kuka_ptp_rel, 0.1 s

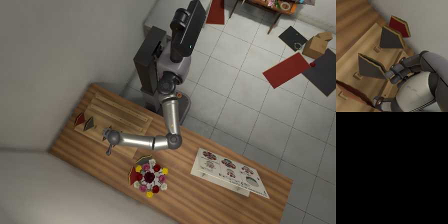R joints 94 51 -95 111 75 -65 28, -116 -523 255, 14 -4 -99, -98 12 -15, 32, tips 13 16 104, 18 61 105, 4 61 105, -11 62 102. Torso joints 832. Base. Camera 231 -488 1427, -9 21 -97, 90 44 1

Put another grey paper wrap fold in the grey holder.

PTP_REL {A1 -0.27, A2 1.97, A3 2.84, A4 -0.44, A5 2.56, A6 4.12, A7 -2.77}
GRIP(32.9)
